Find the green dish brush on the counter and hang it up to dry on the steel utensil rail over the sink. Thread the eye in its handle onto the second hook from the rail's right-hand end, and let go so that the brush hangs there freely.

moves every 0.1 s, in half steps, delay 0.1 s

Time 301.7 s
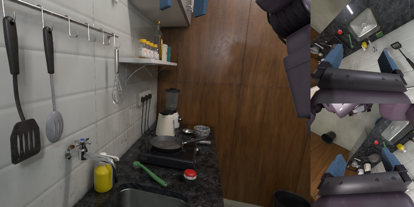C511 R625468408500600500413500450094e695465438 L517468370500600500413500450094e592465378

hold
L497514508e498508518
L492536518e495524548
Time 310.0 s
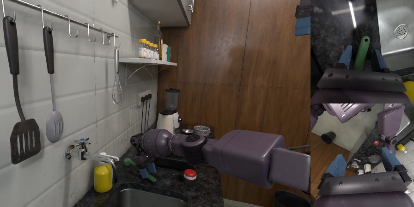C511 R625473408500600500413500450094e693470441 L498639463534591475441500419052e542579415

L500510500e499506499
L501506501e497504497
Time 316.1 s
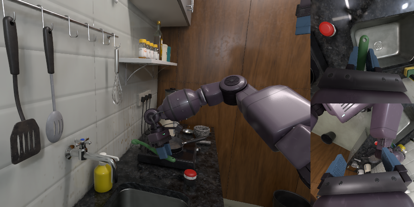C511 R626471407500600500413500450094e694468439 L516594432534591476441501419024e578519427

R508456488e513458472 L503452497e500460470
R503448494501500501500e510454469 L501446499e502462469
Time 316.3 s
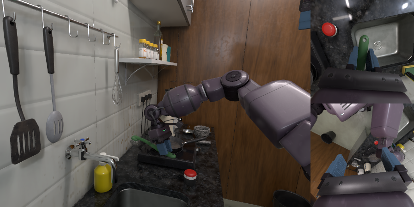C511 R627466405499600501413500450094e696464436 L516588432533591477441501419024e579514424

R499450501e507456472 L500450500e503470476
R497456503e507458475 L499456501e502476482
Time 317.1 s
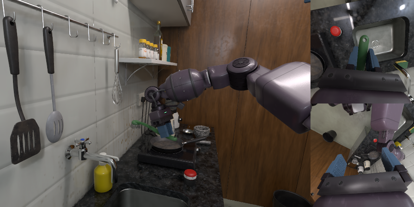C511 R626448406499600501413500450094e698446427 L516570432534591477441501419024e580504417

R500460503e502460490 L500462500500500500500e500482492
R498460504e503460489 L500462500e500484494
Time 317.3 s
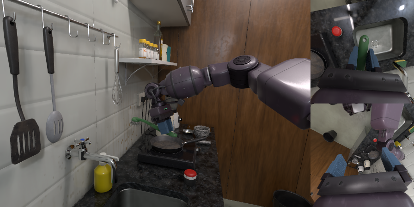C511 R626443406499600501413500450094e699442426 L516566432534591476441501419024e580502416

R497462506e502460493 L499466501e502484496
R497462506e500460494 L500464503500500500500e500484497
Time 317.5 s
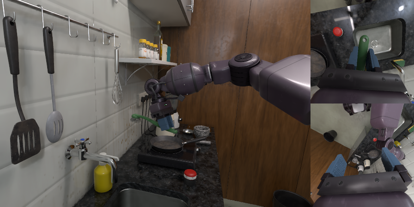C511 R626439407499600501413500450094e699438425 L516562432534591476441501419024e580500416

R497464506499500499500e499462501 L500466500e501484499
R498462504e497460503 L500464500500500500500e501484501
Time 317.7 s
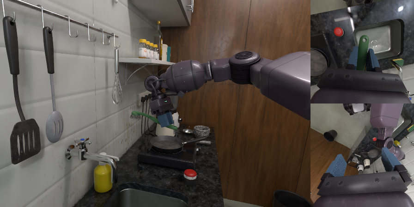C511 R626435407500600500413500450094e699433425 L516558432534591476441501419024e580498415

R498460504e500458503 L499464501e501482501
R497466503e501460504 L499468501e499476501
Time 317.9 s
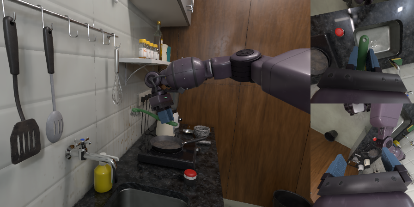C511 R626431408500600500413500450094e698429425 L516554432534591476441501419024e580497416

R499476501e504466504 L500476500e499474501
R500486500e503480503 L500486500500500500500e499484501
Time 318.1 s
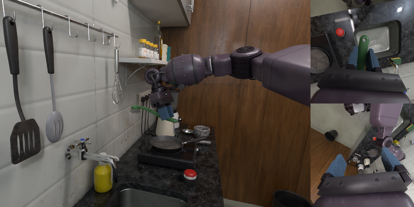C511 R625428408500600500413500450094e699425426 L515552432534591476441501419024e580494416

Le500494500
hold
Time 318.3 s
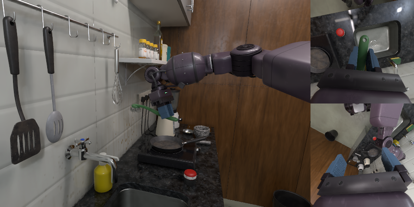C511 R625428408500600500413500450094e699424426 L516551432534591476441501419024e580493416

hold
L500498500
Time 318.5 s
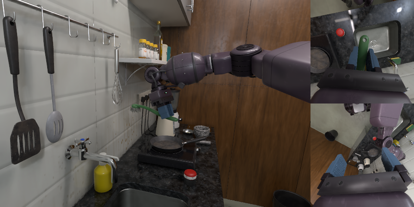C511 R625428408500600500413500450094e699424426 L515551432534591476441501419024e580493416

hold
Le503508503
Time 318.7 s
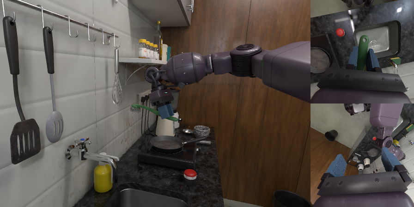C511 R625428408500600500413500450094e699424426 L516551432534591476441501419024e580493416

R500500500 Le508528509
Le508540512
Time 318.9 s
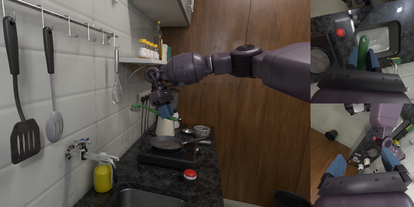C511 R625428408500600500413500450094e699424426 L515551432534591476441501419024e581496417

Le509544510
Le505544509
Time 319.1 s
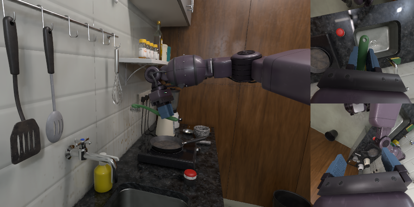C511 R625428408500600500413500450094e699424426 L515551433534591476441501419024e582500418

Le504544507
Le507542505
